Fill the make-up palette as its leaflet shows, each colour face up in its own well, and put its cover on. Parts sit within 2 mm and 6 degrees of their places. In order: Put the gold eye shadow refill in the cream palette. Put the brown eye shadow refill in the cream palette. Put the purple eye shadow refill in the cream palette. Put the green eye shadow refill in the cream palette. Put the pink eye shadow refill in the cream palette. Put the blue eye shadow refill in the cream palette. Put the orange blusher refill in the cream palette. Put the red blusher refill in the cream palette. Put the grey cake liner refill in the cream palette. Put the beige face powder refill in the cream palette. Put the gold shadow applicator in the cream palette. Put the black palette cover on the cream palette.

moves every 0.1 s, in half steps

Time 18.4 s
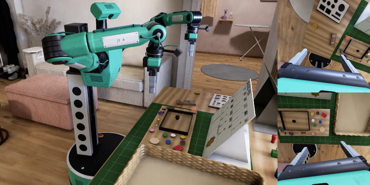C523 R515580453501600500485500401110e423540445 L581575584501600500485500401110e541533667

R497498503 L497498503
B501499496
B504496486
B507492473
B510488460
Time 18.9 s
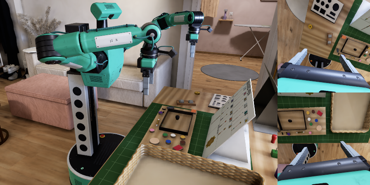C523 R508580446501600500479500402110e417541444 L582575572500600499479499402110e545533660

B513484448
B515481439
B516479433
B517478429
B518478427
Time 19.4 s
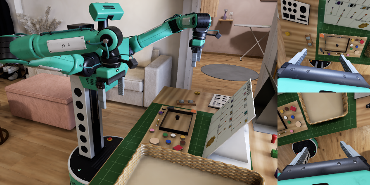C523 R473581417501600500455500411110e386541438 L575575521500600500455500411110e561533618

B517479429
B516480433
B514482440
B512485450
B510489462
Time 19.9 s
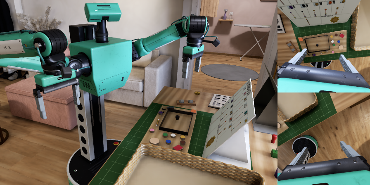C523 R435581399501600500436501423110e354541440 L559575478500600500436500423110e567533573

B507493475
B503496488
hold
R499496504
hold
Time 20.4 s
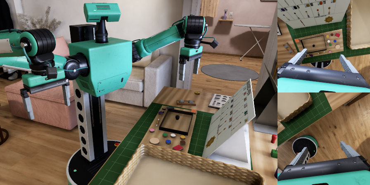C523 R430580398501600500434500425110e348540442 L556575472500600499434500425110e567533564

hold
L500522497500506500460
L498546496500512500460
L500572492500516500460
L498590487500518500460e512544481
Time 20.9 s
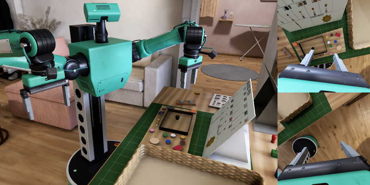C523 R430580398501600500434500425110e348540441 L556588470500600500427500432055e569538562

L500600486500520500500e511546480
L497600486500520500500e509550479
L497602486499520501500e509554479
L498602487499520501500
L500602489500520500500
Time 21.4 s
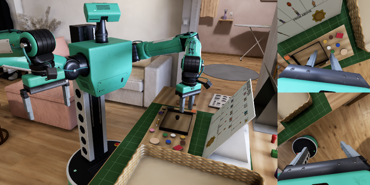C523 R430580398501600500434500425110e348540441 L555617465500600500415500447042e572552557

L498602490499520499500
L497600492499520499500e501556479
L498594493500520500500e497550477
L500576497500514500500e497542483
L499554501499510501500e500534492
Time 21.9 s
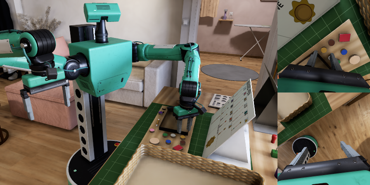C523 R430581398501600500434500425110e348541441 L555642463500600501407500462042e572567552

L500528503
hold
hold
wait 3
L499496504
hold
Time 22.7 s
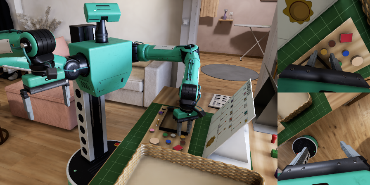C523 R430580398501600500434500425110e348541441 L555644463500600500407500464042e573569552

hold
hold
L500506503500500500494
L497516503
L497522503
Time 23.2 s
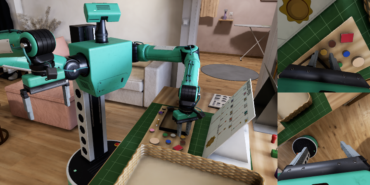C523 R430580398501600500434500425110e348541441 L555647463500600500407500464036e573570552

L500522503499500499500
L500516503
L499510501
hold
L500498503500500500497
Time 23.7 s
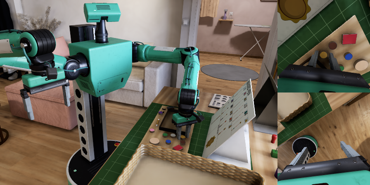C523 R430580398501600500434500425110e348541441 L555650463500600500407500464036e573572551

L500498503500500500494
L500498503500500500494
L500498503500500500494
L500498503500500500494
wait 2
L499498501500500500494
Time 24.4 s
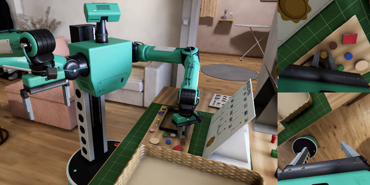C523 R430580398501600500434500425110e348541441 L555650463500600500407500463025e573572551

hold
hold
hold
L504478510
L510460521e509474520
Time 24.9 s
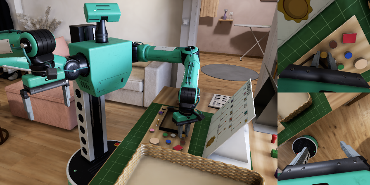C523 R430581398501600500434500425110e348541441 L555647464500600500407500463025e573572552

L528462546499502501500e522472543
L546474574500504500500
L554486588500506500500
L557492591500508500500
L557496591501510501500e530496587
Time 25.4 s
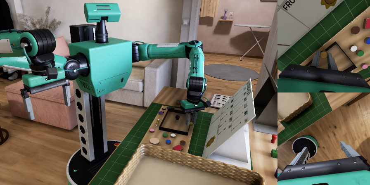C523 R430580398501600500434500425110e348541441 L569643484500600499405500469025e582567572

L556498589501510501500e525496584
L556498589500508500500e520500586
L556498589500508500500e516502587
L559498589500510500500e510500582
L559500589501510499500
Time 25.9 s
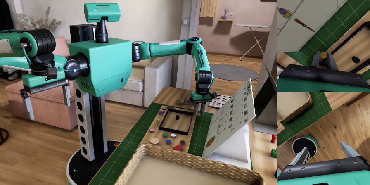C523 R430580398501600500434500425110e348541441 L585643509500600499402500478025e588566597

L560500588500508500500
L563498585500508500500
L564498583501508501500e496502571
L567498580500508500500
L570498578501510499500
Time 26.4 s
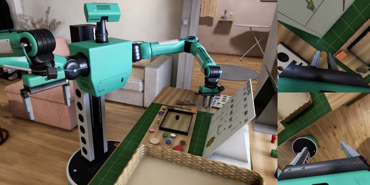C523 R430580398501600500434500425110e348541441 L604642531500600499401500486025e588568619

L571500579501510499500
L573500575500508500500e490504548
L574498573500508500500
L577496570500508500500
L577500570500508500500
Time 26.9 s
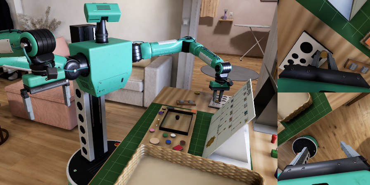C523 R430580398501600500434500425110e348541441 L625643552499600500400499494025e585570633

L578500569500508497500e495506520
L578498569500510497500e497502511
L578498569500510500500e499504504
L578500569500508500500e500506500
L577500567500508497500
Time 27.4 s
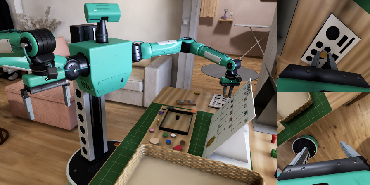C523 R430580398501600500434500425110e348541441 L647643571499600500400499503025e584572637

L572504563500508497500
L556512551501506499500
L539514534501504499500
L519508518
L503502506
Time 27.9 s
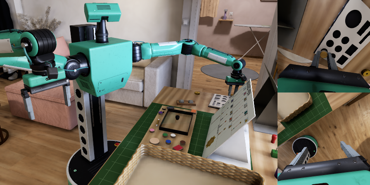C523 R430580398501600500434500425110e348541441 L659646581500600500400500508025e585575635

hold
hold
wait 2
L499498499
hold
L499498499
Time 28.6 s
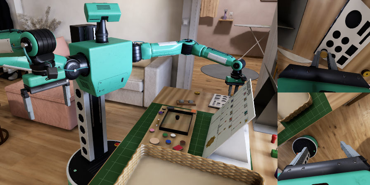C523 R430580398501600500434500425110e348541441 L659646580500600500400500508025e585575635

hold
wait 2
L497500503
L497504503
L497508503
L496510502
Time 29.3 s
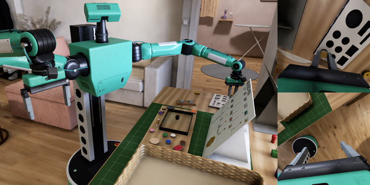C523 R430580398501600500434500425110e348541441 L659647580500600500400500507025e585575635

L496510502
L497508503
L499508501
L499508501
L499508501
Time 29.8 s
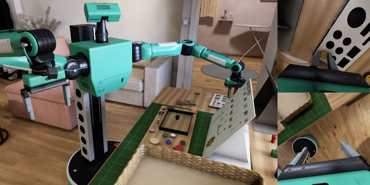C523 R430580398501600500434500425110e348541441 L659650581500600500400500507025e585577635

hold
hold
L499500501499502501510
L499500501499502501505
L499500501500500500500
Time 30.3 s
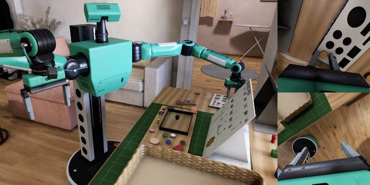C523 R430580398501600500434500425110e348541441 L659651581500600500400500508033e585577635

L497486500e500486494
L496464499500500500512e499478499
L480444484e497478506
L455438463
L438452444
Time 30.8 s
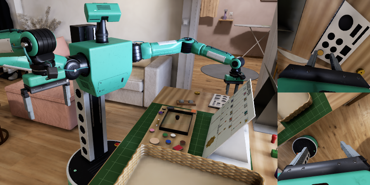C523 R430580398501600500434500425110e348541441 L654641576500600500400500508042e584572637

L426472432500502500500
L422488428
L422494428e504488484
L420498430
L420498430500502500500
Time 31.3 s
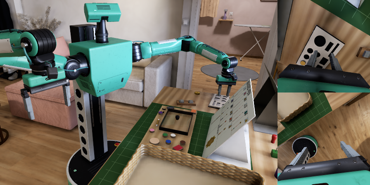C523 R430580398501600500434500425110e348540441 L633637557500600500400500509042e584569635

L422498428
L422498428499502501500e510492460
L422500428e510488454
L423498427e511490445
L426498424500502500500e511492436
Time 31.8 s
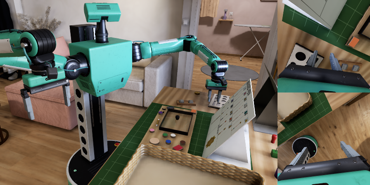C523 R430580398501600500434500425110e348540441 L611637536500600500401500510042e587567625

L427498423e510492432
L429498421499502501500e508496428
L433498420e505494422
L436500420500502500500e502494416
L437498418e498494412
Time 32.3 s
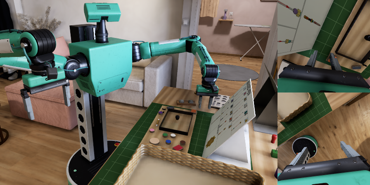C523 R430580398501600500434500425110e348540441 L592637513500600500401500512042e588564604

L437498415e494496411
L441498414499502501500e489500407
L443498412
L446498412
L446498412499502499500
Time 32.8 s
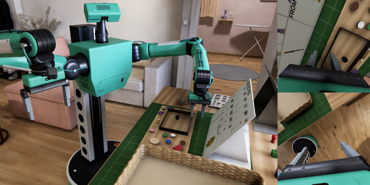C523 R430580398501600500434500425110e348541441 L575637489500600500401500513042e584564579

L446498412e468502403
L444498414e462502403
L443500412e458508408
L446506412499502501500e452514408
L447514416
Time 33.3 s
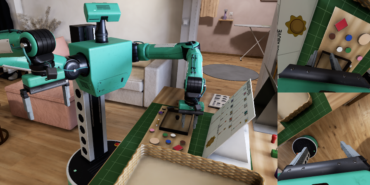C523 R430580398501600500434500425110e348540441 L559637463500600500401500514042e573565554

L457524435499502499500
L474530458
L487524482
L496510496
hold
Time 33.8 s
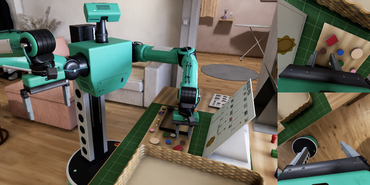C523 R430580398501600500434500425110e348540441 L552644452500600500401500515042e566571543

hold
hold
hold
hold
L500498506
hold
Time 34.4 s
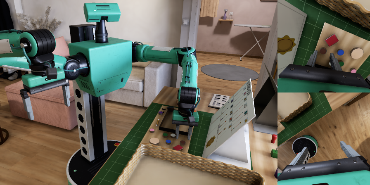C523 R430580398501600500434500425110e348540441 L552644453500600500401500515042e566571543

L502498504
hold
hold
L501506501500500500494
L501516501
L501524501
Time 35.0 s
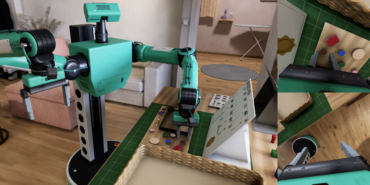C523 R430580398501600500434500425110e348540441 L553646453500600500401500515036e566572543

L501524501
L500516503
L499510501
hold
hold
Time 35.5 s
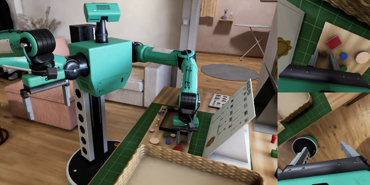C523 R430580398501600500434500425110e348540441 L553650452500600500401500515036e566575542

L500498503500500500494
hold
L500498503499500501494
hold
L500498503500500500494
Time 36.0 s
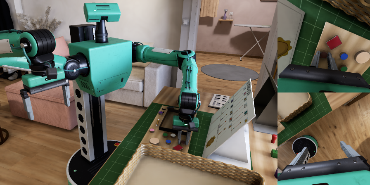C523 R430580398501600500434500425110e348540441 L553650452500600500401500515025e566575542

hold
hold
hold
L503478511e503484506
L509462525e513472521
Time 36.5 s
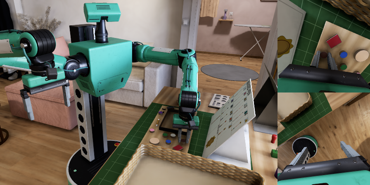C523 R430580398501600500434500425110e348540441 L554647453500600500401500515025e567574543

L524466556e532474547
L535480585e547480572
L542490598e550486586
L542494601500502500500e546490591
L542498601e540494591
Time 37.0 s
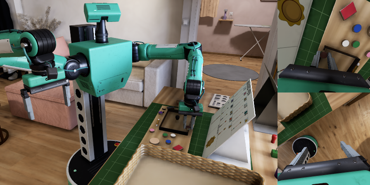C523 R430580398501600500434500425110e348541441 L564644477500600499401501516025e579567564

L542498601e535496591
L542498601e529496591
L543500599501502501500e524496594
L545500598e518500592
L548498598e514504593
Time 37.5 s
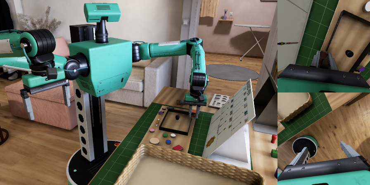C523 R430580398501600500434500425110e348541441 L577644504500600499401500517025e587566591

L552498596e508500593
L556500592500502500500
L562498586
L566498585
L570500580e492504572
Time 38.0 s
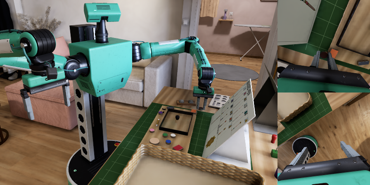C523 R430580398501600500434500425110e348541441 L594644528500600499402500518025e588568617

L573500577501502499500e490500562
L578498572
L584498569
L584500566500500500500
L585498562e492504528
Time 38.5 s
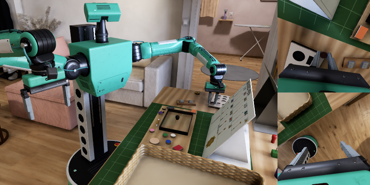C523 R430580398501600500434500425110e348541441 L617644547500600500402500519025e586570632

L586498560500502500500e495502517
L588496559e496506513
L588500562e500508503
L588500562e500508500
L586502560500502497500e503510494
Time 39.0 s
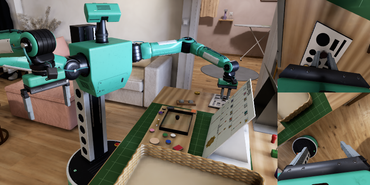C523 R430580398501600500434500425110e348541441 L642644564499600500402499520025e585572635

L579506556e505506486
L562514542
L542516529
L520510514
L504502504
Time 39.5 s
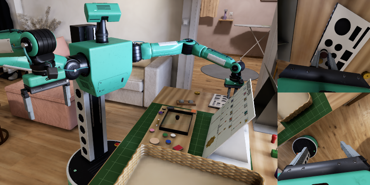C523 R430580398501600500434500425110e348541441 L655648572500600500402500521025e586574632

hold
hold
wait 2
L499498499
L497498497
hold
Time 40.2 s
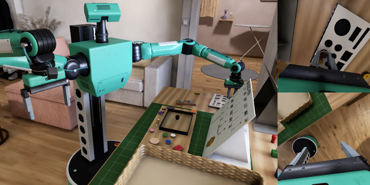C523 R430580398501600500434500425110e348541441 L654648572500600500402500521025e586574632

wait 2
L499500501
L499504501
L499506501
L499508501
L499508501
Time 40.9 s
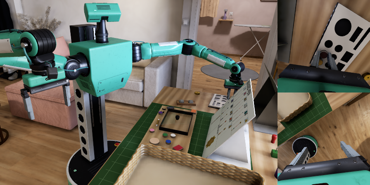C523 R430580398501600500434500425110e348541441 L654649572500600500402500521025e586575632

L497508500
L497506500
hold
hold
L499500501500500500510
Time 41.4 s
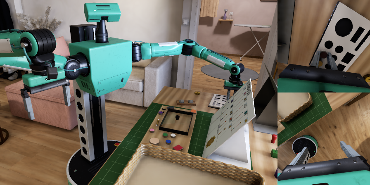C523 R430580398501600500434500425110e348541441 L654651572500600500402500521025e586575632

L499500501500500500505
hold
hold
L497488500
L494466500
